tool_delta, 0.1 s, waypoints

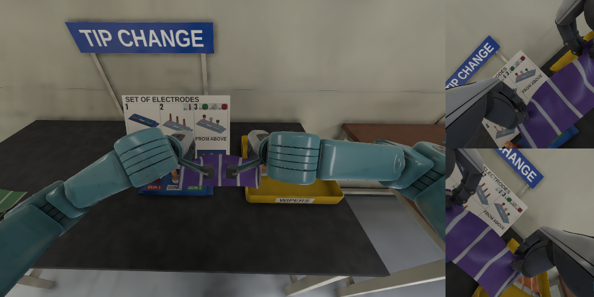R 84 331 309, 0 97 24, 0 -24 97, 0, tips 16 41 123, 21 55 125, 4 53 124. L -93 332 309, 0 97 23, 0 23 -97, 0, tips 16 -40 123, 21 -53 125, 4 -55 124. Base. Head 0 43. Camera 536, 0 68 73, 100 0 0

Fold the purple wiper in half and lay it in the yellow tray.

R500500500501500500500t501508497i500494497m500499500 L500500500t500491497i499505498m500502499 B499396504 E501500
